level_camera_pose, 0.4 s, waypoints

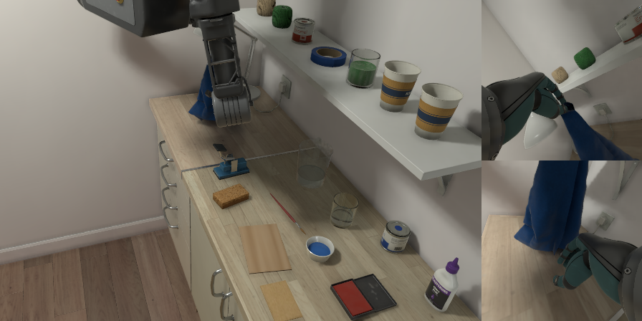R -26 848 1480, -28 94 16, 34 -6 94, 28, tips 15 26 124, 21 68 125, 4 69 125, -12 69 122. L -50 532 1604, 39 82 41, -56 57 -60, 0, tips 17 -47 123, 21 -63 124, 4 -51 125, -13 -53 121. Base. Camera 958, 3 57 82, 100 -6 0
R493712620472594516534494594028t500500500i500500500m500500500r500500500 L487633651539582541444557440000t500500500i500500500m500500500r500500500 B500500500

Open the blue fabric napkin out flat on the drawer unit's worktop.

R496720631454579540566500576027m500499500r500499500 Lt499497499i500501500m501502499
